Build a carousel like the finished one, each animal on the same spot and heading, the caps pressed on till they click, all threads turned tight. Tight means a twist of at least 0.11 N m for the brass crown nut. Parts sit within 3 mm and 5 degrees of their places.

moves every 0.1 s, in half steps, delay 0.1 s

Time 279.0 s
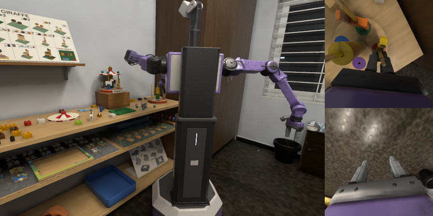C514 R730620529500600500486500599060e681500549 L504569645498596529600500506015e438486587

L500514500500500500513e505508505
hold
hold
hold
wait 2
L500478500
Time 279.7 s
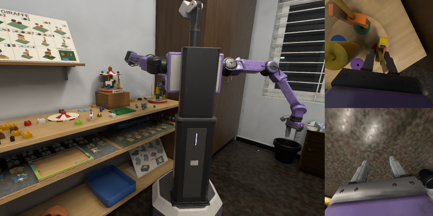C514 R730620529500600500486500599060e681500548 L504572644498596529600501506028e439488588

L500452500
L500414500
L500386498e490450475
L500360500e491444471
L496348503498494500500e498440472
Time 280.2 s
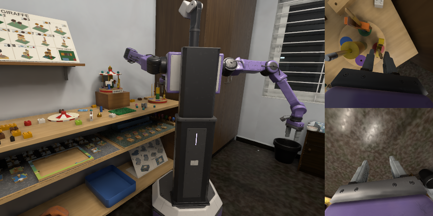C514 R730620529500600500486500599060e681500548 L504555644498596529600500506028e437480584

L484354517490470500500e514438484
L469374533481442497500
L457414549472416492500
L452448558468398487496
L451476564469390481500
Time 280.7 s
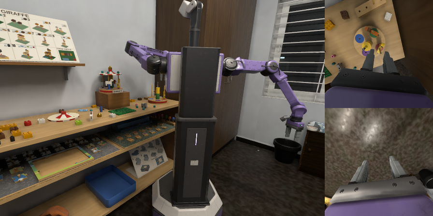C514 R730620529500600500486500599060e681500548 L498532651493599514590500545024e443469584

L450488567472388476500e543498532
L452492568475388471500e531514530
L452496570481388469500
L455498574487388466500
L455498576492388465500
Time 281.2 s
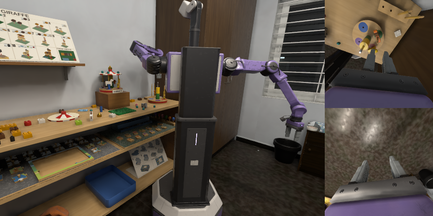C514 R730620529500600500486500599060e681500548 L489530665510599497530500595024e450470590

L456498580498388462500
L452496582504388463500
L451498587511388464500e474518490
L449500587517388465500
L450518583520394471500
